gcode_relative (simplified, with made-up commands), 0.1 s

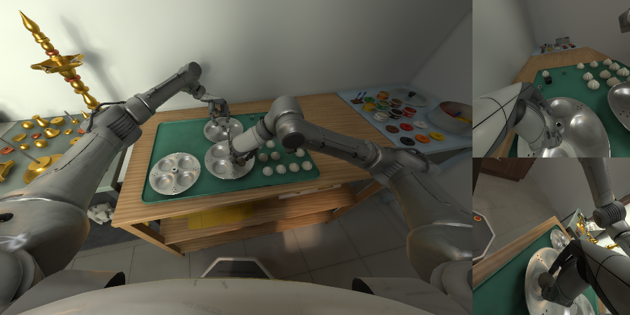R 490 -10 81, 24 8 -97, -31 95 0, 14, tips 15 29 134, 16 71 135, 7 48 70, -11 46 62. L 745 83 56, -36 -19 -91, -47 88 0, 24, tips 14 -23 135, 17 -78 136, 7 -47 80, -11 -43 71. Camera 133 2 535, 63 1 -78, 2 -100 0

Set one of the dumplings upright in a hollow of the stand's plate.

T1 G91 G1 X0.1 Y-0.1 Z-2.8 A0.0 B0.0 C0.0 S0.5
T2 G91 G1 X0.0 Y0.0 Z0.0 A0.0 B0.0 C0.0 S24.0
